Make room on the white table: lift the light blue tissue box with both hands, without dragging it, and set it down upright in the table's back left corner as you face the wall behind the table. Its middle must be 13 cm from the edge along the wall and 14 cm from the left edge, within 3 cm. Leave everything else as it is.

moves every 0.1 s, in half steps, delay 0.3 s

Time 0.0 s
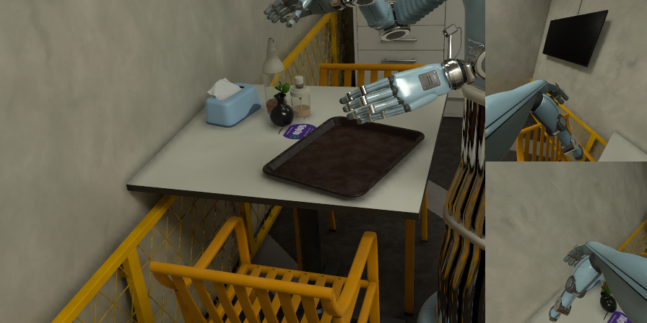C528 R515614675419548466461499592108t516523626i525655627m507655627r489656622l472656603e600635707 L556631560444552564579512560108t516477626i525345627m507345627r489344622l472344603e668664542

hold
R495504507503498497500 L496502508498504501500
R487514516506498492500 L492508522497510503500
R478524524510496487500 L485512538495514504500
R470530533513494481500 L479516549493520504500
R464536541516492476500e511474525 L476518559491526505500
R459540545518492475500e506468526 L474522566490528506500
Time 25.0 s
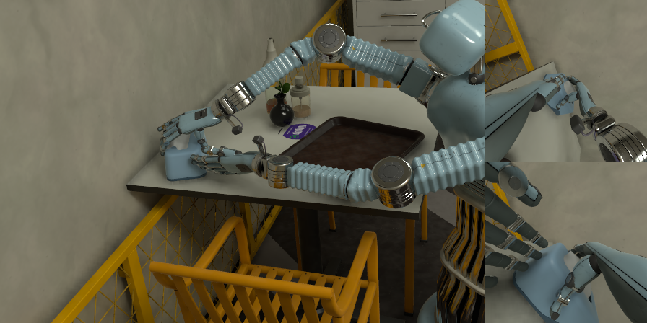C528 R437701662489594533401490494108t517524625i527661625m507658634r488657627l463671586e548635670 L471685642509465593589461477055t557360561i529296587m505282591r480294588l456325577e569685557

Lm498502503
hold
R502500496499502498500 L506496500
L511494485m497502504
L517492470
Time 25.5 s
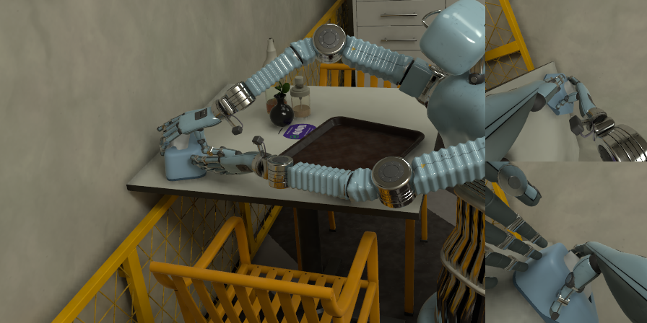C528 R437701662488594533401490493108t517524625i527661625m507658634r488657627l463671586e548635670 L471685642509464593589460477055t557360561i529296587m505282591r480294588l456325577e569685558

R503500497502500499500 L511494473502502499500m499501502
R502500499 Lm501499498
Lm502498497
hold
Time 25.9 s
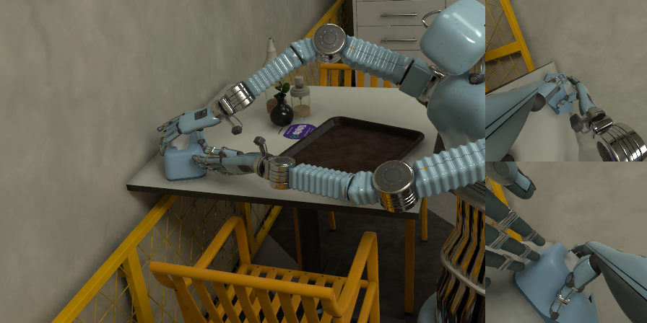C528 R437701662489594532401490494108t518524625i527661625m507658634r488657627l463671586e547635670 L473684639509464593588460476054t557360561i529296587m503284594r480294588l456325577e569686552

R501500502 L502500499
hold
Rt498495499i501508496m499509497r498508496
Rr496508496
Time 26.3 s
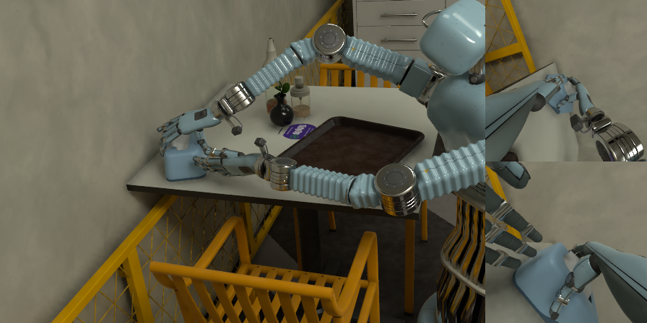C528 R437701662489594532401490494108t518524625i527661625m507658634r488657627l463671586e547635670 L474684637510463593588460475055t557360561i529296587m505282592r480294588l456325577e569686550

Rt499494499i500508496m498509497r495508496
R502498499t500494499i500507496m500508497r498507496
Rt500494498i500507495m500508496r501508495
Rt499494498i500507495m501508496r502508495
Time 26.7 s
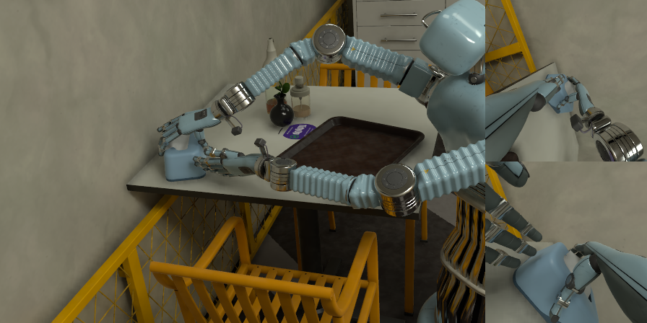C528 R437701662489594532401490494108t516521624i527668622m506665632r486664623l463671586e547635670 L474684637510463593588460475055t557360561i529296587m505282592r480294588l456325577e569686550

Rm500507496r501507495
Ri499502499m500506496r501506496
Rm500505496r500505497
Rt500500501m500503497
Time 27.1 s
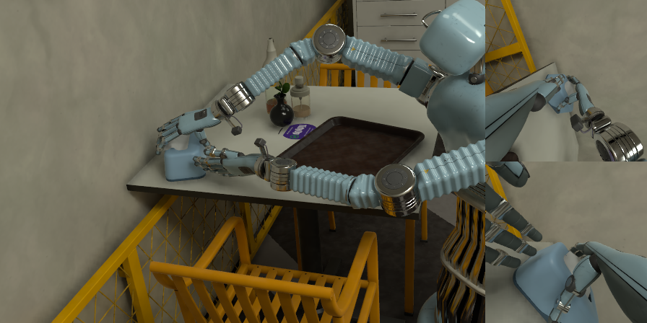C528 R437701662489594533401491494108t516514622i527677617m506675627r486673618l463671586e547635670 L474684637510463593588460475055t557360561i529296587m505282592r480294588l456325577e569686550

hold
Rt500500501
Rt500499500
R503488500500500503500t500501501 L498496491
R503470500500500506500 L492492478498496501500
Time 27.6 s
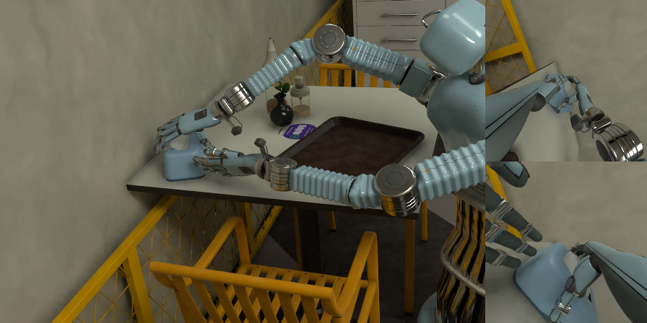C528 R437701662489594533401491494108t516516624i527678616m506681623r486679614l463671586e547635670 L474684637510463593588460475055t557360561i529296587m505282592r480294588l456325577e569686550

R504452499501500507500 L486486462498494504500
R506434498502500509500t500498499e519488529 L483482449497494505500
R512422498501500510500e521486535 L480478439497492505500
R516414500501500510500t500498499e527482535 L480476436495490507500
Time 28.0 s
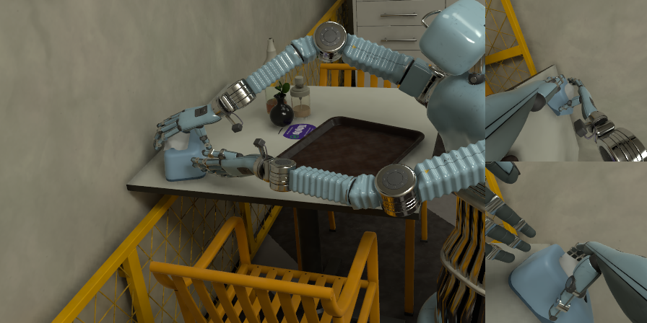C528 R437697662487594532401488494108t517525628i527678616m506681623r486679614l463671586e548634671 L472683634508464593589460477055t557360561i529296587m505282592r480294588l456325577e569685549

R522416498502500509500t500495499 L482474434495490507500
R527424498501500507500t500495498 L482474434497492505500
R529436497499500506500t500497499 L485476442497492505500
R526450497500500503500t500498499 L489480452497494505500
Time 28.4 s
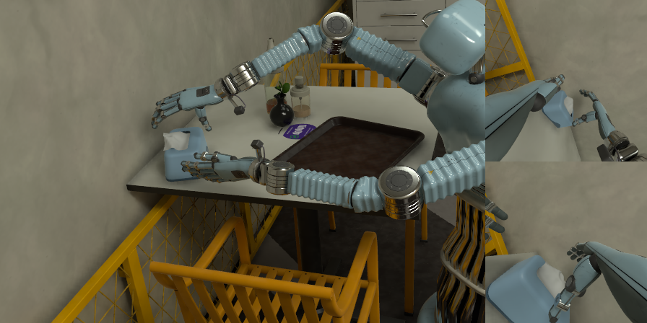C528 R439680662480592533402480494108t517521626i527678616m506681623r486679614l463671586e553630678 L467679621504467594592464484055t557360561i529296587m505282592r480294588l456325577e570683543

R519468497501500502500t499498499 L493486467497496503500
R509486498 L497494484
hold
hold
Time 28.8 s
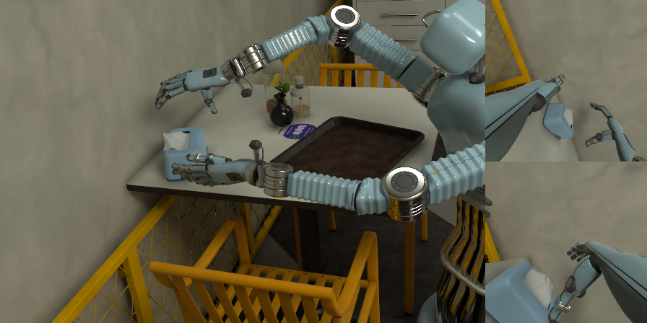C528 R444667661476591533403477494108t517518625i527678616m506681623r486679614l463671586e559628684 L464674609500470595594467489055t557360561i529296587m505282592r480294588l456325577e570680537

Rt500499500
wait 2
R501500502t500499500 L503498500
Rt500499500
R500500500
Rt500498499
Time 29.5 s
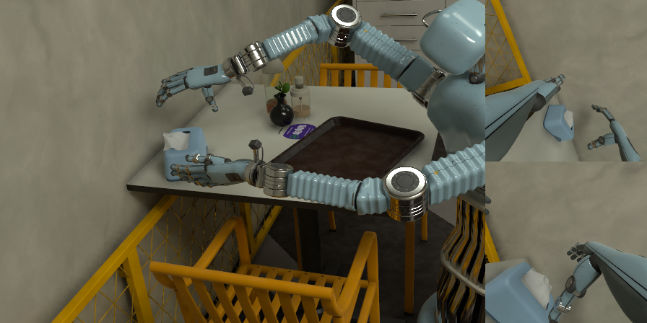C528 R445666661476591534403477494108t516519626i527678616m506681623r486679614l463671586e559627685 L464674608500470596594467490055t557360561i529296587m505282592r480294588l456325577e570680535

Rt500498499
Rt500498499
Rt500496499
Rt500495499
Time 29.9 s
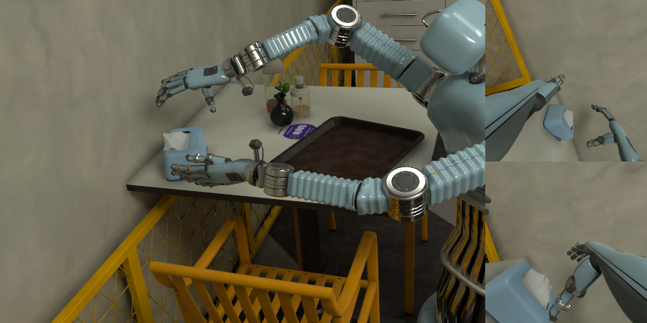C528 R445667661476591534403477494108t516521626i527678616m506681623r486679614l463671586e559628685 L464674608500470595594467490055t557360561i529296587m505282592r480294588l456325577e571680535

Rt500497499
Rt500498500
hold
Rt500498499
Rt500498500
Rt500498499
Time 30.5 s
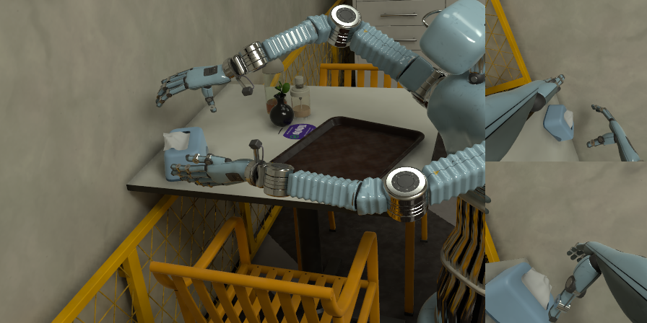C528 R445667661476591534403477494108t517523627i527678616m506681623r486679614l463671586e559628685 L464674608500470595594467490055t557360561i529296587m505282592r480294588l456325577e571680535

Rt500498499
Rt500498500
Rt500498500
hold
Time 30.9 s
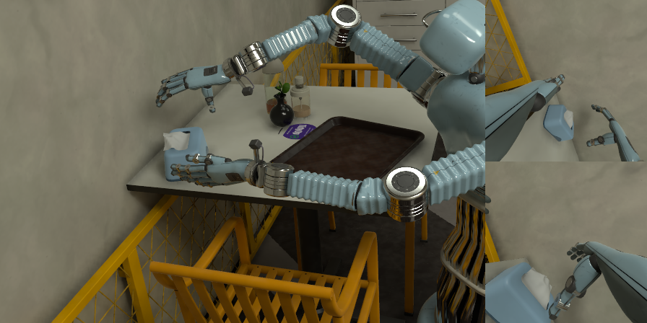C528 R445667661476591534403477494108t517526628i527678616m506681623r486679614l463671586e559628685 L464674608500470595594467490055t557360561i529296587m505282592r480294588l456325577e571680535

Rt500498500
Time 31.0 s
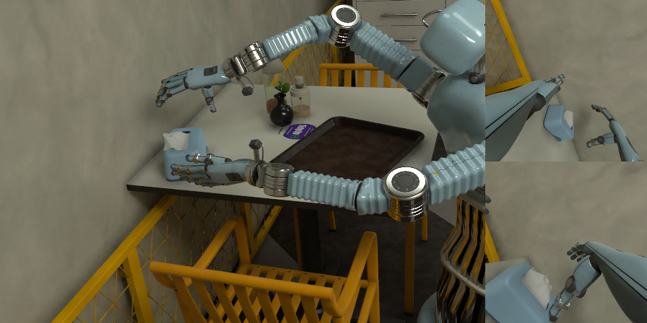C528 R445667661476591534403477494108t517522627i527678616m506681623r486679614l463671586e559628685 L464674608500470595594467490055t557360561i529296587m505282592r480294588l456325577e571680535

hold
Rt500498500
hold
Rt499497500
Rt499498500
hold
Rt500498500
Rt500497500
Rt500495499
Rt500495499
Rt500498500
hold
Rt500498500
Rt499496499
Rt499497499
Rt500498500
done
